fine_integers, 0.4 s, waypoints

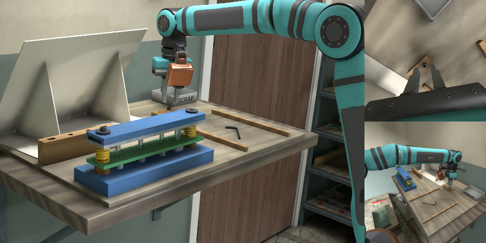R 757 267 68, -1 0 -100, -12 -99 0, 26. Base. Camera -734 896 493, 87 -39 -29, -39 -92 7
75729,26744,6799,31337,-1923,-119,2650,0,0,0

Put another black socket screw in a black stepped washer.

75861,26847,4546,31333,-1627,18,2650,-5,-7,0
